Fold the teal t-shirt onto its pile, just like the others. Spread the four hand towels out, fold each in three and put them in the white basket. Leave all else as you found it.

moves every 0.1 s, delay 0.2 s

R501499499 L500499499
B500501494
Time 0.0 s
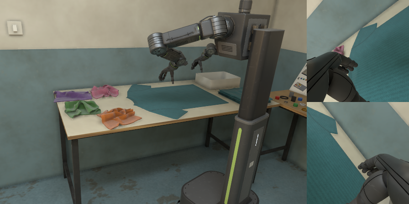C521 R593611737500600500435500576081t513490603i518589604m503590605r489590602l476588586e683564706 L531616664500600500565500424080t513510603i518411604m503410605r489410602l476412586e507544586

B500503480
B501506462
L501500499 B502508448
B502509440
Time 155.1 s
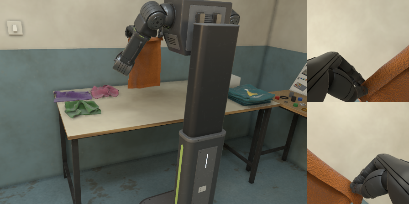C521 R519546698471574560468433567000t509536604i516538604m502550606r490539603l477540592e596573631 L473547677471574560532567433001t513474604i516459605m505460606r490461602l477460592e471570574

B520432500
B520434500
L500499498 B519436500
B518439500
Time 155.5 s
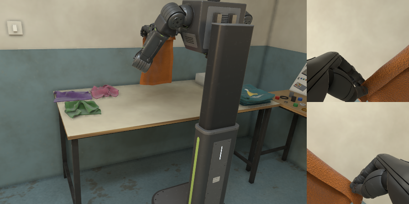C521 R541546719471574560468433567000t509536604i516538604m502550606r490539603l477540592e618573651 L496547697471574560532567433001t513474604i516459605m505460606r490461602l477460592e494570594

B516443499
B515448499
B513453500
B512459500
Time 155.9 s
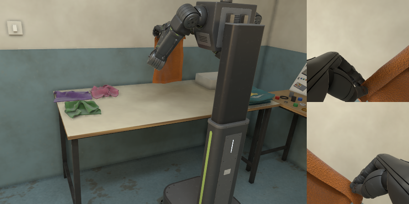C521 R561547736471574560468433567000t509536604i516538604m502550606r490539603l477540592e637573668 L515547714471574560532567433001t513474604i516459605m505460606r490461602l477460592e513571611

B510465500
B508473500
B506480500
B504487500
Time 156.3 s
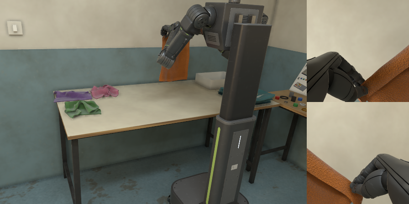C521 R573547746471574560468433567000t509536604i516538604m502550606r490539603l477540592e649573678 L527547725471574560532567433001t513474604i516459605m505460606r490461602l477460592e524571622

hold
hold
hold
hold
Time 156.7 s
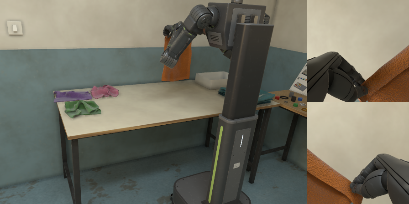C521 R575546748471574560468433567000t509536604i516538604m502550606r490539603l477540592e651573681 L529547727471574560532567433001t513474604i516459605m505460606r490461602l477460592e527571624

hold
hold
hold
hold
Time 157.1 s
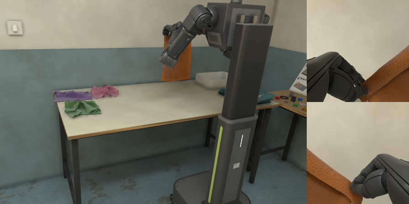C521 R575546748471574561468433567000t509536604i516538604m502550606r490539603l477540592e651573681 L529547726471574560532567433001t513474604i516459605m505460606r490461602l477460592e527571624

hold
hold
hold
hold
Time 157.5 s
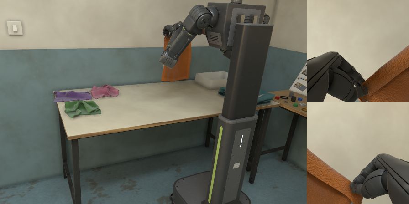C521 R575546748471574561468433567000t509536604i516538604m502550606r490539603l477540592e651573681 L529547726471574560532567433001t513474604i516459605m505460606r490461602l477460592e527571624

hold
R501501499 L501501499
R501507499e499507501 L501507499e500507501
R501516499e499516501 L501516499e500516501
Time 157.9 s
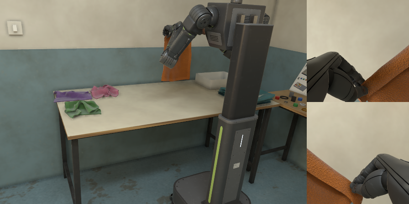C521 R575547748471574561468433567000t509536604i516538604m502550606r490539603l477540592e651573681 L529547727471574560532567433001t513474604i516459605m505460606r490461602l477460592e527571624

R500525499e500525500 L500525499e500525500
R500531499e500529499 L500531499e501529499
R500532499e500530499 L500532499e501530498
R501530499e500529499 L501529498e500529500
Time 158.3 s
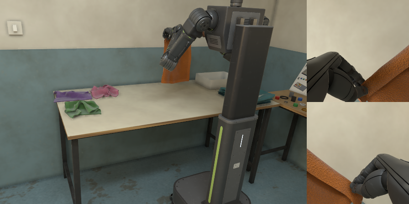C521 R575554748471574561468433567000t509536604i516538604m502550606r490539603l477540592e652580680 L529554727471574560532567433001t513474604i516459605m505460606r490461602l477460592e527577624

R501524498e499527502 L501523498e499526503
R501515498e498519504 L501514498e499519504
L500507499
hold
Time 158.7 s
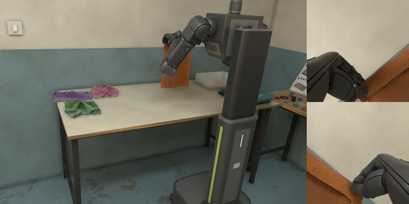C521 R575562748471574561468433567000t509536604i516538604m502550606r490539603l477540592e652589680 L529562726471574560532567433001t513474604i516459605m505460606r490461602l477460592e527586624

hold
R501499499
hold
hold
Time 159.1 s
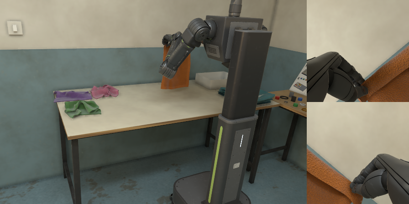C521 R575563748471574561468433567000t509536604i516538604m502550606r490539603l477540592e651589681 L529563726471574560532567433001t513474604i516459605m505460606r490461602l477460592e527587624

hold
hold
R502505497499500500500 L502504497
R504510495 L504509494499500500500
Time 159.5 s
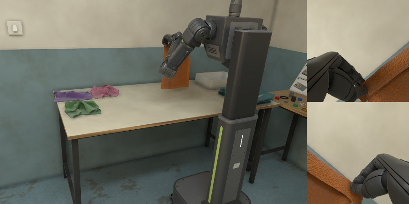C521 R575563748471574561468433567000t509536604i516538604m502550606r490539603l477540592e651589681 L529563727471574560532567433001t513474604i516459605m505460606r490461602l477460592e527587624

R506517490497500499500 L507516488497500499500
R509520484497500499500 L509519481496500498500
R512521475496500498500 L513521473495500498500
R516521467495500498500 L515520467495500498500
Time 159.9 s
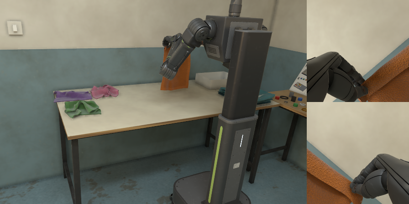C521 R576567746472576559467435569000t509536604i516538604m502550606r490539603l477540592e654591678 L531567724472576559533565431001t513474604i516459605m505460606r490461602l477460592e528589621

R518521461494500497500 L518520462495500498500
R519522458494500497500 L519521459494500497500
R519524459494500497500 L519524459494500497500e517515466
R518527460493500497500 L518528461493500497500e529518463
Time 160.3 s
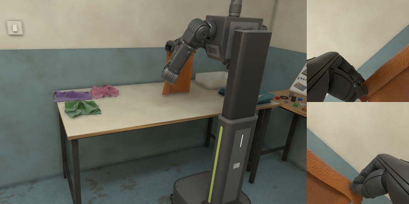C521 R582574735474580554466440572000t509536604i516538604m502550606r490539603l477540592e660595670 L536574713474580554534560428001t513474604i516459605m505460606r490461602l477460592e530593612

R518531462492500496500 L518531462493500497500e536517460
R518535462492500496500 L518535462492499497500
R518538462492500496500e527503468 L517538462492499496500
R517541462491500496500 L517541462491500496500
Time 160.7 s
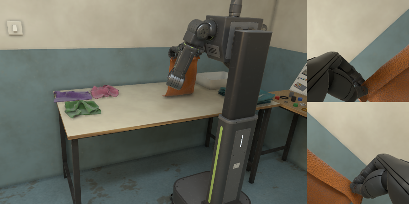C521 R588584722477585548464447576000t509536604i516538604m502550606r490539603l477540592e667598659 L542584700477585548537553424001t513474604i516459605m505460606r490461602l477460592e540598599

R517542462491500496500 L517542462491500496500
R517543463491500496500 L517543462491500496500
R517544463491500495500 L517543463491500496500
R517544463491500495500 L517543463491500496500
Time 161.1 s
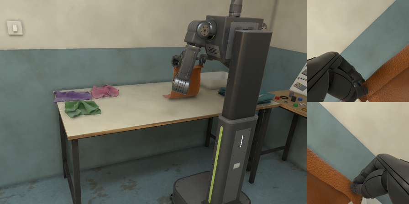C521 R594598710481590540461456581000t509536604i516538604m502550606r490539603l477540592e676598648 L548598688481590540539544419001t513474604i516459605m505461606r490461602l477460592e545599585

R516543464491500496500 L517543463490500496500
R516542464491500496500e522491473 L516542464491500496500e505491466
R516542464491500496500e521490475 L516542464491500496500e504490468
R516542464491500496500e520489477 L516542465491500496500e504489470
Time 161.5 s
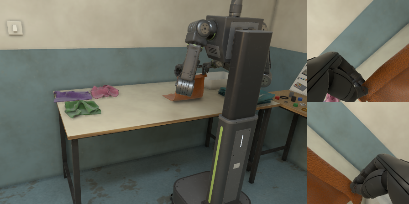C521 R599612698485594531459466585000t509536604i516538604m502550605r490539603l477540592e684596637 L554612676485594531541534415001t513474604i516459605m505461606r490461602l477460592e548597572

R516543465491500495500 L517543464491500496500e506489472
R516543465491500495500 L516543465491500496500
R516543466491500496500 L516543465491500496500
R515541467491500496500 L515541467491500496500
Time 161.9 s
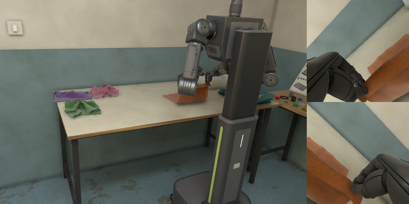C521 R605626687490597521458476588000t509536604i516538604m502550605r490539602l477540592e690593630 L559626664490597521542524412001t513474604i516459605m505461606r490461602l477460592e549593563

R514539469491500496500 L515539469491500496500
R513537472492500496500 L513536471492500496500
R512533475493500497500 L512533475493500496500
R511530477494500497500 L510530477493500497500
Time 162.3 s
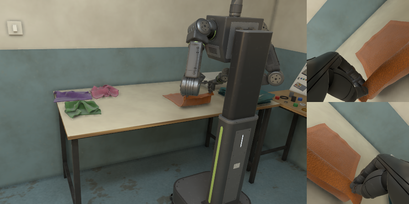C521 R610640676494599512457487589000t509536604i516538604m502549605r490539602l477540592e693590624 L564639654494599512543514411001t513474604i516460605m505461606r490461602l477460592e552591556

R510527479494500497500 L509527479494500497500
R509525481494500497500 L509525481494500497500e501498496
R508522484495500498500 L508522484495500498500e500498497
R506520486495500498500 L507520485495500498500
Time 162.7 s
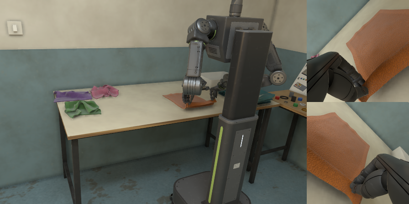C521 R613649669498600505457494590000t509536604i516538604m502549605r490539602l477540592e694588621 L568649647498600505543506410001t513474604i516460605m505461606r490461602l477460592e553589554

R505516489 L505516488496500498500
R504512492497500499500 L504512491
R502507495498500499500 L502507495498500499500
hold
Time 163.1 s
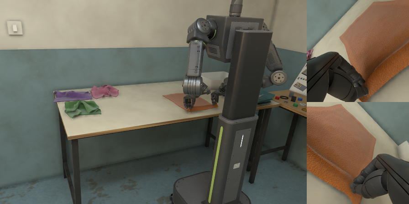C521 R615655664499600501457499590000t509535604i516538604m502549605r490539602l477540592e694588620 L570655642500600501543501410001t513475604i516460605m505461606r490461602l477460592e554589553

hold
R500500500
hold
hold
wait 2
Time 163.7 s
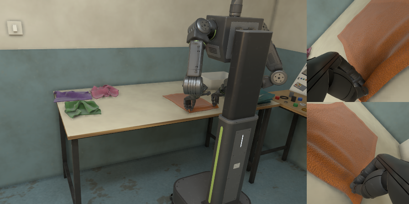C521 R616656664500600500457500590000t509535604i516538604m502549605r490539602l477540592e694588620 L570655642500600500543500410001t513475604i516460605m505461606r490461602l477460592e554589553

R500500501 L500500501
hold
hold
R500500501
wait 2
R500502499 L500502500
R501503499 L500504499
R501503498e502500503
Re502500503
hold
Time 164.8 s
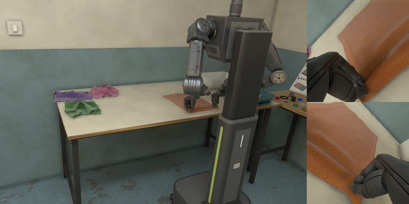C521 R616656664500600500457500590000t509535604i516538604m502549605r490539602l477540592e694588620 L570656642500600500543500410001t513475604i516460605m505461606r490461602l477460592e554589553

hold
L501501499
R500500499t505512495i501499499m501498499r499505500l499505501 L501500498t501486495i501504498m498500498r499495500l499496501
R501500498t504496499i501512502m501505500r499511501l498512501 L501500497t500497499i501491502m498489501r499487501l498487501
R501500497t503485500i501518502m501510500r499518500l499518500 L501500497t499506500i501483501m499482500r499479501l500481500
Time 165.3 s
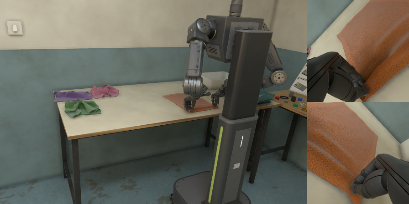C521 R616656664500600500457500590000t509535604i516538604m502549605r490539602l477540592e694588620 L570657642500600500543500410001t513475604i516460605m505461605r490461602l477460592e554589553

R502500496t503482501i501519501m500510501r500514500l501514499 L501500497t499508500i500484500r500486500l500484500
Rt501486501i500516499m500507500r501507499l501508499 L502500497i500487499m500489499r501494499l501492499
R502499496t500494500i500507499m500502500r501505500l501505499 L502499497i500494499m500494500r501496499l501495499
Rt500499500i500502500 L502499496i500498500
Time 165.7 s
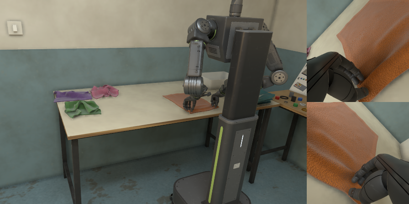C521 R616657663500600500457500590024t513522604i518556606m503559605r489556603l476558592e695588620 L571657640500600500543500410022t513479604i518444606m504445605r489443603l476442593e554589552

R501500497i500499501m500499500r500503500
R501500497 L501500497
Ri500499500
hold
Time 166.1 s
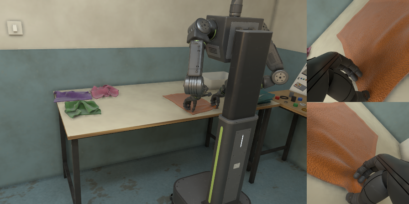C521 R617656662500600500457500590029t513519605i518560606m503560605r490560602l477561591e695587619 L571656639500600500543500410028t513481604i518440605m504440605r489440602l476438592e555588552

hold
hold
R501493501 L499492500
R501485502 L498484501
R501476505 L496476502
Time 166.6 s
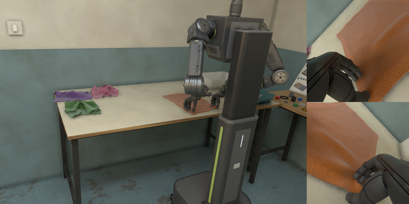C521 R617656661500600500457500590028t513519605i518559605m503560605r490560602l477561591e695587619 L571656639500600500543500410028t513481604i518440605m504440605r489440602l477438592e555588551

R500472507 L494473505
R497473512 L492474510
R493477517 L490477516
R487481528 L486481527
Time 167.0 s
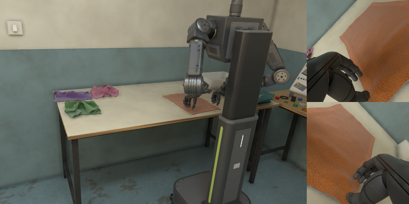C521 R617649663500600500457500590028t513519605i518559605m503560605r490560602l477561591e697586619 L570649640500600500543500410028t513481604i518440605m504440605r489440602l477438592e553587550

R482484540e484517529 L481484539e489517530
R476486551e477522538 L475486551e487521542
R472487560 L471488560e485523551
R469489565 L469489565e486521557
